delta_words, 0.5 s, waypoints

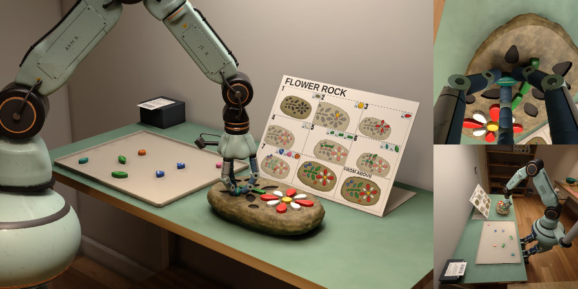R 46 677 1511, 0 100 0, 63 0 78, 18, tips 0 -16 147, 15 9 146, -15 9 147. Base. Camera 753, 0 35 94, 100 0 0

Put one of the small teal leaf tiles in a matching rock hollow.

R right 0 open 13t500493500i506504500m495503500 B500500500
